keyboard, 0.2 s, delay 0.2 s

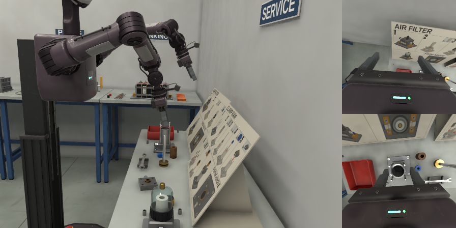R -11 326 1214, 26 97 1, 1 1 -100, 60. L 124 139 1471, 45 89 2, 4 0 -100, 110. Base. Camera 462, 1 23 97, 100 -4 0

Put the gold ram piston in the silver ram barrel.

R> r11 s45 i1 q1 l4 x24
